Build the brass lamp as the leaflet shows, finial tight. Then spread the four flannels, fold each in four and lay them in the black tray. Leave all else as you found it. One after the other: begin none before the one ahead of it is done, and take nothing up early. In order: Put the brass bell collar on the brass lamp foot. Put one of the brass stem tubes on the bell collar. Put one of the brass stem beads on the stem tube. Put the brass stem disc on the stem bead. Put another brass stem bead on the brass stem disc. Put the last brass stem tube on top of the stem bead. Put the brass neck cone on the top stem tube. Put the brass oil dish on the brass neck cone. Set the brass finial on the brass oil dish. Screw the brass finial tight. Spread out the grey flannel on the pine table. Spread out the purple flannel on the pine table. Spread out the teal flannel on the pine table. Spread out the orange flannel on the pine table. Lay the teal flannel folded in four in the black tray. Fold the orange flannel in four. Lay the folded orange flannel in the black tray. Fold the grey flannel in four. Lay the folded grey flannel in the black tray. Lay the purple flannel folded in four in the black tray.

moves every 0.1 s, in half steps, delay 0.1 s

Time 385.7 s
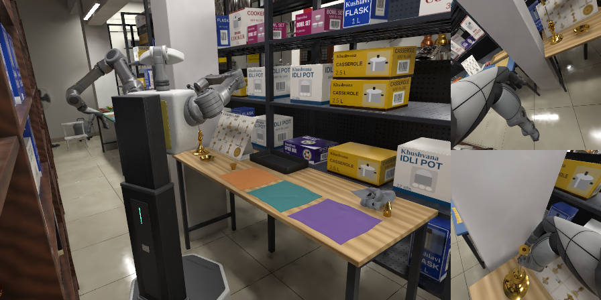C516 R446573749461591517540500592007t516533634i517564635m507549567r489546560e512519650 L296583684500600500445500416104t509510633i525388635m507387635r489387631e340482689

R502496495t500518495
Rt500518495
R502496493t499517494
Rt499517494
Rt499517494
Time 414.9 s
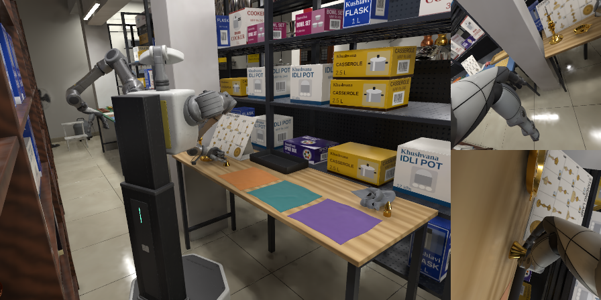C516 R492643674586547479524500597012t515530634i517567635m507549568r489546560e497551656 L296583684500600500445500416104t509510633i525388635m507387635r489387631e340482689

Rt501514496
Rt501514496
Rt501514496
Rt501514497
Rt501514497
Rt501514497
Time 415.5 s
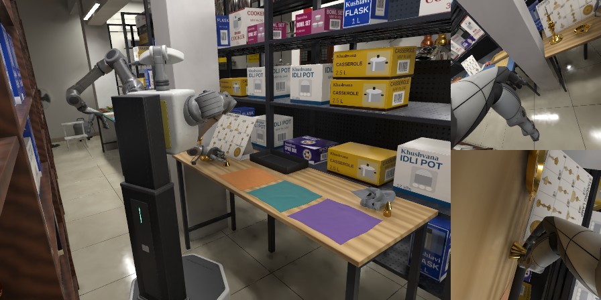C516 R492643674586547479524500597011t515531634i517567635m507549568r489546560e497551656 L296583684500600500445500416104t509510633i525388635m507387635r489387631e340482689

Rt501514496
R501496497t501514496e510504498
R501492497t501514496e512504497
R501488497t501514496
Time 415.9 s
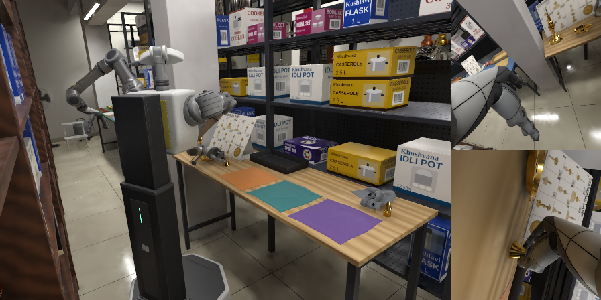C516 R492642674586547479524500597011t515531634i517568635m507549568r489546560e498551655 L296583684500600500445500416104t509510633i525388635m507387635r489387631e340482689

R499488498t501513496
R499488498t501513496
R499488498t501514496
R501492497t501514496
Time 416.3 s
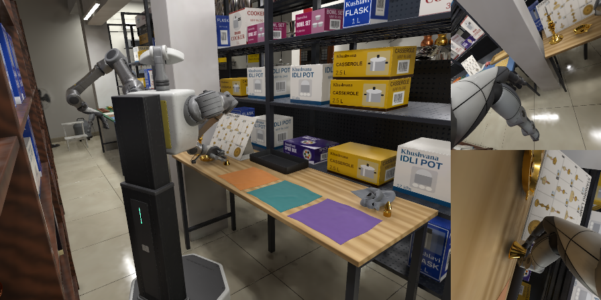C516 R492640674586547479524500597011t515531634i517567635m507549568r489546560e499549656 L296583684500600500445500416104t509510633i525388635m507387635r489387631e340482689

Rt501514497
Rt501514497
Rt501514497
Rt501514496
